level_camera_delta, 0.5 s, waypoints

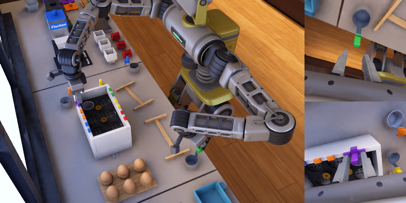R -308 910 915, 0 100 0, -41 0 91, 26. L 173 928 708, 40 87 29, -58 0 81, 33. Base. Camera 1070, 0 71 70, 100 0 0

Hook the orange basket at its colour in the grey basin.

R495462510 L500500500 B500500500
